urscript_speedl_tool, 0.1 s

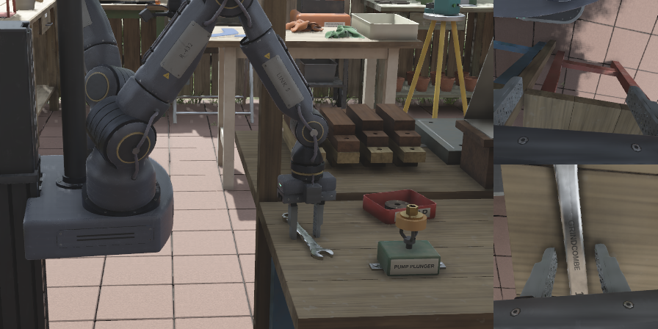R 132 616 1553, 0 100 0, 97 0 26, 40. L -149 365 1929, 0 100 0, -20 0 98, 110. Base. Camera 629, 1 29 96, 100 -2 0

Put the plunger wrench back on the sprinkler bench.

speedl(in_tool([0.003, 0.002, -0.130, 0.00, 0.00, 0.00]), a=5) # right
rq_move(162) # right
speedl(in_tool([0.000, 0.000, 0.000, 0.00, 0.00, 0.00]), a=5) # left
rq_move(0) # left
set_base([0.000, 0.000, 0.00])
